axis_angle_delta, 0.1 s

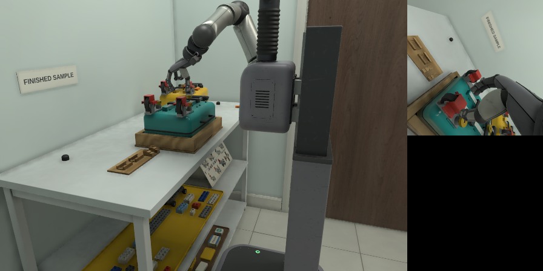R 345 11 988, 2 -21 -98, 100 -1 2, 40, tips 13 13 105, 19 65 105, 5 66 105, -8 34 56. Base. Camera -89 962 1153, 33 -89 -31, -94 -34 -1

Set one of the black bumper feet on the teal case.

position: 0.0 0.3 0.0; rotation: -1.00 -0.01 0.01 0.3; gripper: 4.0; thumb: 0.0 0.0 0.0; index: 0.0 0.0 0.0; middle: 0.0 0.0 0.0; ring: 0.0 0.0 0.0
base: 0.1 3.1 0.0
